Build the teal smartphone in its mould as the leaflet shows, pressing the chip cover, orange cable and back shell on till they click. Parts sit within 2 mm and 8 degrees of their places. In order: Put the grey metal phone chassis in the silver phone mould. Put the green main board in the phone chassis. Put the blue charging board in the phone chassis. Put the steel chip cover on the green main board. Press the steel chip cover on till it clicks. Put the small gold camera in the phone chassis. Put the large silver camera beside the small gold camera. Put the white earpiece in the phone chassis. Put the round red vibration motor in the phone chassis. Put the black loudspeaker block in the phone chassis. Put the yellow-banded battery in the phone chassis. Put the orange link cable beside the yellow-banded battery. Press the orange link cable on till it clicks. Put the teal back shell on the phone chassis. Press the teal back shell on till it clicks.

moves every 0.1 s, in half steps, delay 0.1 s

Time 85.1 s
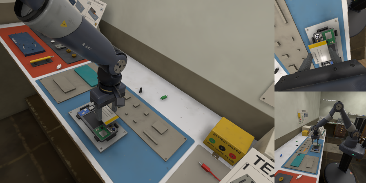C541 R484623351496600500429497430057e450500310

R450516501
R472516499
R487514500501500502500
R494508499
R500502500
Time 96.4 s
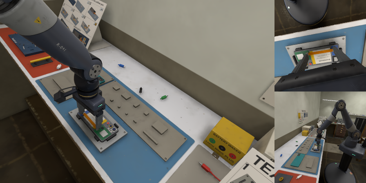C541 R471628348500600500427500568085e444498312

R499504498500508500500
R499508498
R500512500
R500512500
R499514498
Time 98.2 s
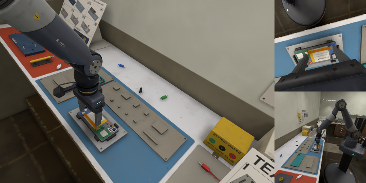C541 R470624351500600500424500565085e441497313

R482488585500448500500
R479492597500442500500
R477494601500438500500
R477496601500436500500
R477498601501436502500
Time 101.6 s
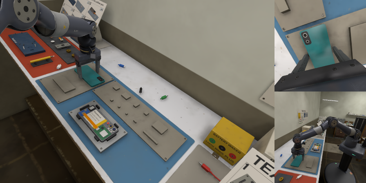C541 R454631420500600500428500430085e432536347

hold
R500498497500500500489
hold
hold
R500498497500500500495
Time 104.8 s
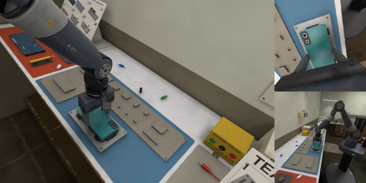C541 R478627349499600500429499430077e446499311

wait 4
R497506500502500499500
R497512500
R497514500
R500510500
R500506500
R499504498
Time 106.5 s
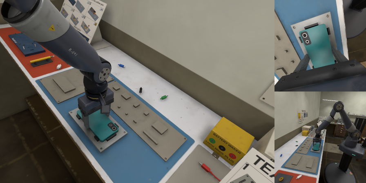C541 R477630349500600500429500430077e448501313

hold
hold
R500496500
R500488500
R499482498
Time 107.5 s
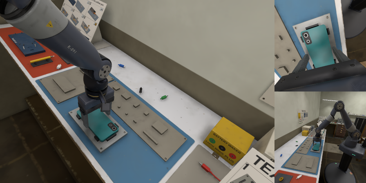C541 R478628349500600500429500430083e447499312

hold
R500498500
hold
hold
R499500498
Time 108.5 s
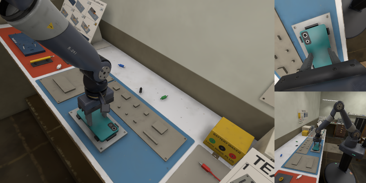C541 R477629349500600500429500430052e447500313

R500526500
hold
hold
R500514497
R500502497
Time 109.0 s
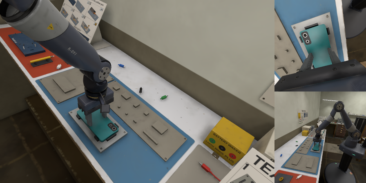C541 R477629349500600500429500430052e447500313

R500490497
R499476498500500500533
R498452497
R492434493
R486424485
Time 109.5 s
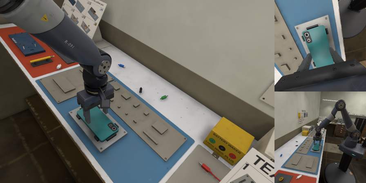C541 R477622348500600500429500430067e445497310

R480428480
R478446479
R482464483
R490484490
hold
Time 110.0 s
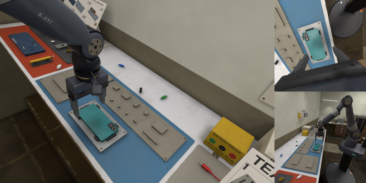C541 R472607344500600500429500430085e435487299

R499500498
hold
hold
hold
hold
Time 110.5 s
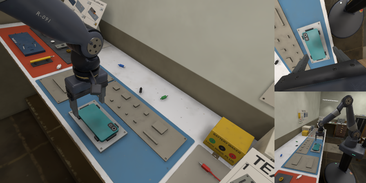C541 R472607343500600500429500430085e435487299

hold
hold
hold
hold
hold
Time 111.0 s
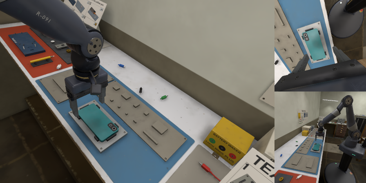C541 R472607343500600500429500430085e435487299

done
